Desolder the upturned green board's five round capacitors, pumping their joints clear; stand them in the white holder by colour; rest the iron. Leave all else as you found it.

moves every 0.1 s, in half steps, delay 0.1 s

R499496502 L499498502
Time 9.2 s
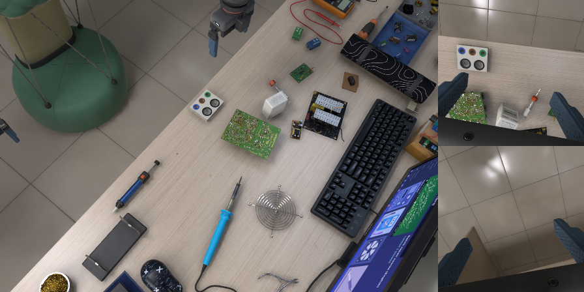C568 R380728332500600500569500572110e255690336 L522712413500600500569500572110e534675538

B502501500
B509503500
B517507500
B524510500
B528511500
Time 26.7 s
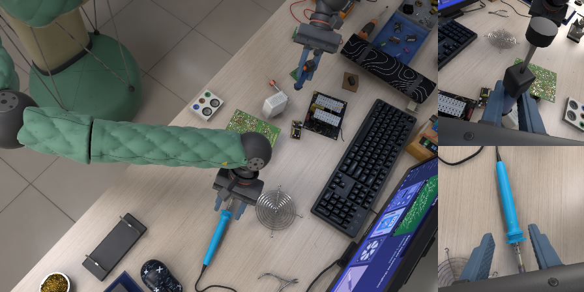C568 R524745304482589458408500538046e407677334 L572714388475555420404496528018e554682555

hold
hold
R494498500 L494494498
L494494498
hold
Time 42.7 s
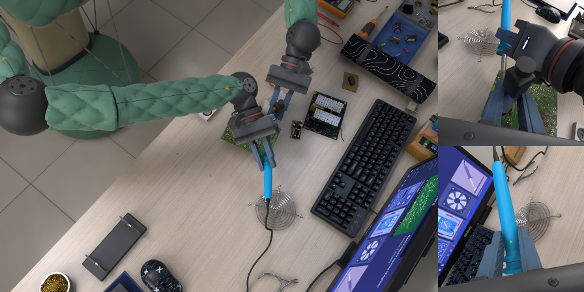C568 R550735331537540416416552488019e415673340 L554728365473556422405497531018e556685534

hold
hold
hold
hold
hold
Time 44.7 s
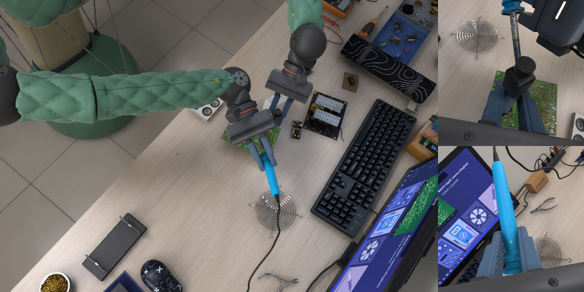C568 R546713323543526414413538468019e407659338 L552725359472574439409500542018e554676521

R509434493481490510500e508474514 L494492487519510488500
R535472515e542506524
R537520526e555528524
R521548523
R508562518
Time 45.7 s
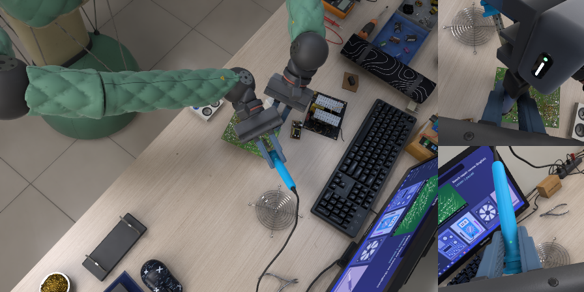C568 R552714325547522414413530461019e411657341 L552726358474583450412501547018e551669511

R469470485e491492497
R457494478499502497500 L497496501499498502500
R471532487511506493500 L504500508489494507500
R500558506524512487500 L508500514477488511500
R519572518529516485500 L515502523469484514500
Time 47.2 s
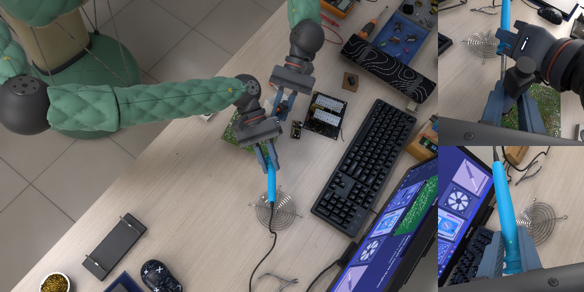C568 R552734329537540416416552488019e415673341 L556727364473557422405498531018e556685532

hold
R497498503500502500500 L496504501500502500500
R496500505 L495508502
R498500506 L497506503500502500500
R498500506 L499500502
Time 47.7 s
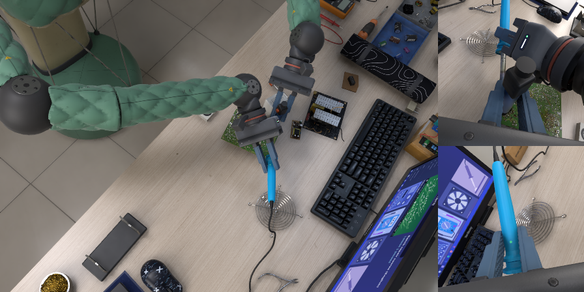C568 R552735329536541416415552489019e416674341 L556728364472557422405498532018e556686532

R499498504
L500500500502500501500
L498500499
L497500501500500500500
hold
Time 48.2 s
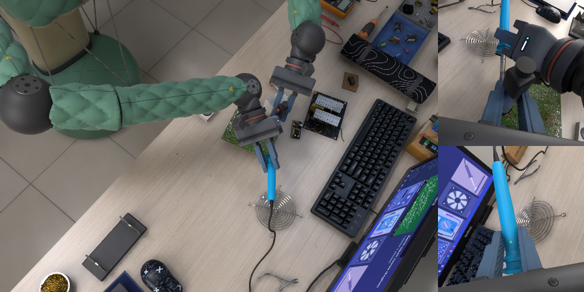C568 R552735330536541416415552489019e416674341 L556728364471556423406497533018e556687532

hold
L498498499
L498496499
R497496501 L497498501501500498500
L497500501501500496500
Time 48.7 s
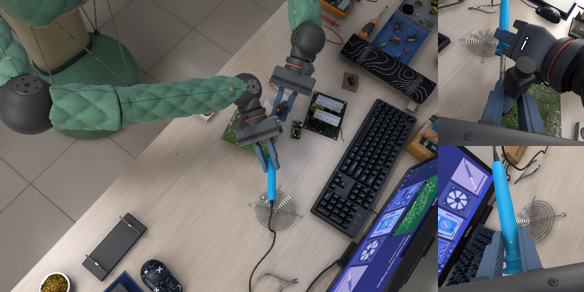C568 R553735330536541416415552489019e416674341 L556728364471556423406497533018e556687532

hold
hold
hold
hold
hold
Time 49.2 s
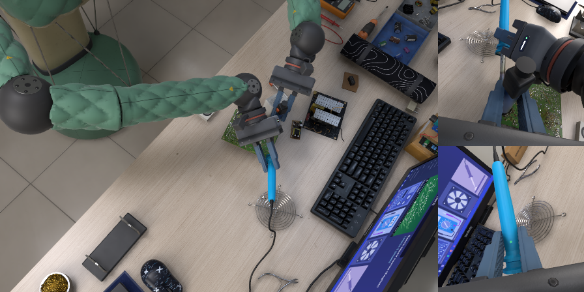C568 R553735330536540416415552489019e416674341 L556728364472557423406498533018e556687532

hold
hold
hold
hold
hold
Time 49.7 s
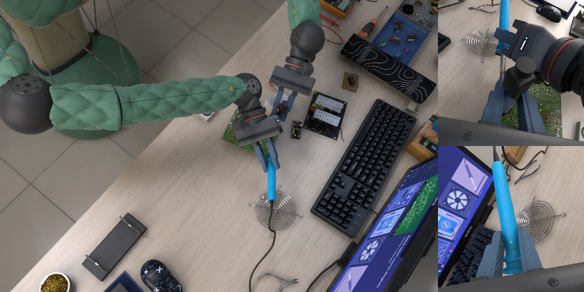C568 R553735330536541416415552489019e416674341 L556728364472557423406498533018e556687532

hold
hold
hold
hold
L494500498504500495500e498490482
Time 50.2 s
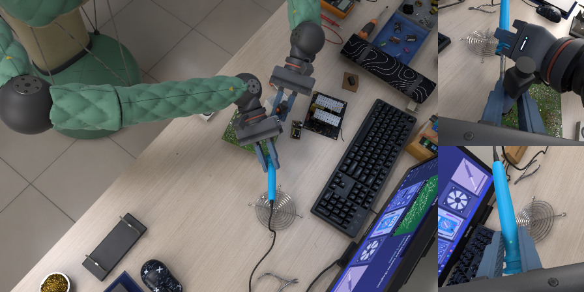C568 R553735330536541416415552489019e416674341 L556728364472557423406498533018e556686532

L491500497506500489500e497480478
hold
L494498500
R498492499 L502492501498500506500
R496480494497498501500 L504486501497500509500
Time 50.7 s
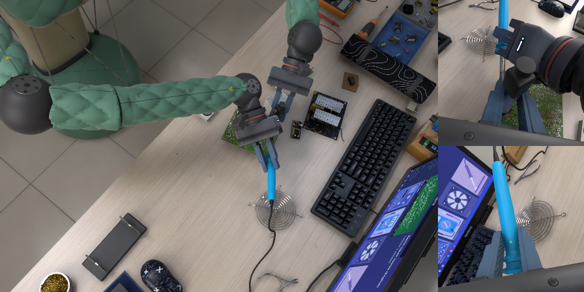C568 R552735330536541416415552489019e416674341 L556728364474560424406501533018e555682531

R483446483487494506500 L494484493508506503500
R468412476477488511500 L480484486521512490500
R462394471471484515500e467434492 L471486481530516483500
R461394473470484517500e465432496 L472488483532516482500
R465394474469484516500e465434498 L476490485532516482500
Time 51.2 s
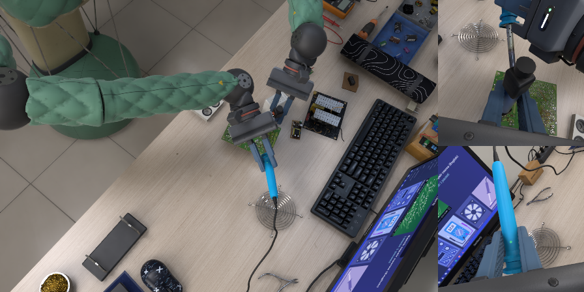C568 R547718325541530414413541473019e409663339 L553726361471571435409499541018e555678524

R472404477471486515500e468446499 L480492486530514483500
R502434494481492510500 L486492491519510488500
R531472515
R535520526498500499500
R521548525
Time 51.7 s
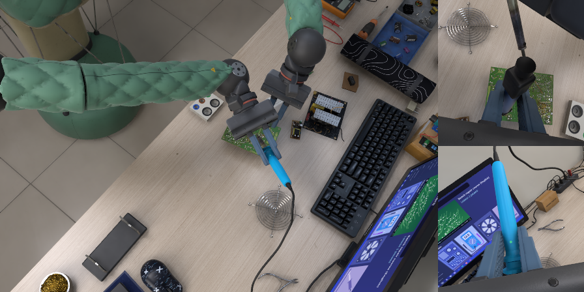C568 R548702324546520413413528460019e405650340 L550725359473583451413500548018e551668512

R510562521 L496496499
R506556517e536540511
R502536511e528528510
R497512508e523520508
R494480500
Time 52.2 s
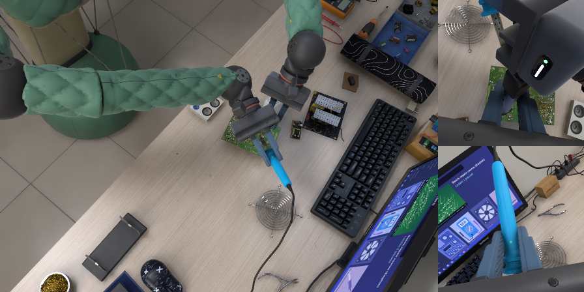C568 R550714327546522414413531461019e410656341 L550727359473583452413500549018e551669512

R486460491
R470470483
R457496478498502499500 L497496501497498501500
R473532488511506493500 L502500507487494506500
R499558504524512487500e526558499 L507502515477488511500
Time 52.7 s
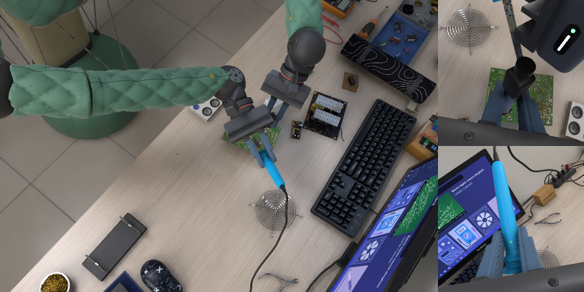C568 R544711324545520413413529461019e406654339 L550725359473582450412500548018e552668512

R519570518530516483500e542572507 L515502523471484515500
R522570521530516483500e543574510 L515500523469484516500
R517570517530516483500e538578507 L511498521469484516500
R515566516529514485500e535576509 L508500520471484515500
R509544516519508490500e530550511 L504500512481490510500
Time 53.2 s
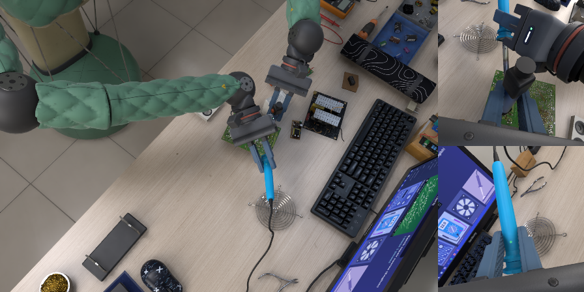C568 R549730327537537415414549484019e412668339 L553726364472563427406499535018e555679528

R503520516e524530511 L501504504492498505500
R498502510e518518509 L498502499
R496500505500500500500 L497500501500500500500
hold
L497496501
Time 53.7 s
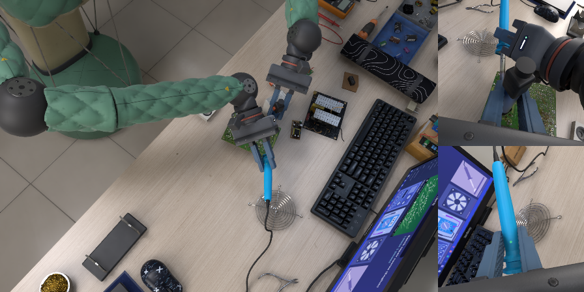C568 R550735330536541416415552488019e414673340 L554727365472557423406498533018e556684533

hold
R498496499
hold
hold
R496488505492500497500
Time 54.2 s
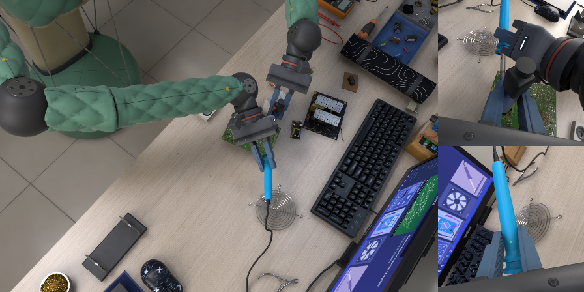C568 R550735330536541416415552488019e414673340 L554727365472557423406498533018e556684533

R495480509488500493500 L497494501
R495476513484500492500
R494478511483500494500 L497494503
R495484507 L497496501500502500500
hold
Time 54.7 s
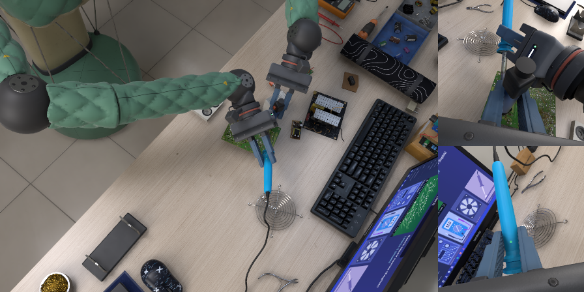C568 R550731332538529412418554482019e415672341 L554727365472557423406498533018e556684534

hold
hold
hold
hold
hold
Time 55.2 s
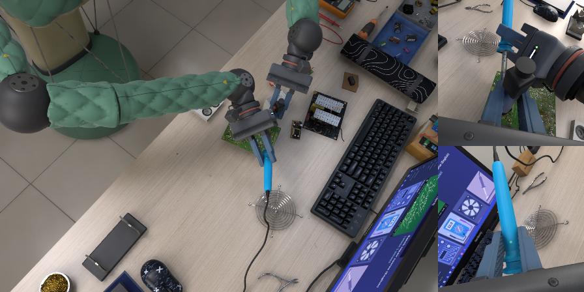C568 R550731332538529412418554482019e415672341 L554727365471557423406498534018e556685533

hold
L497502501500498500500
R497498501498498499500 L497506503
R497500503 L499504504500498500500
R496500505
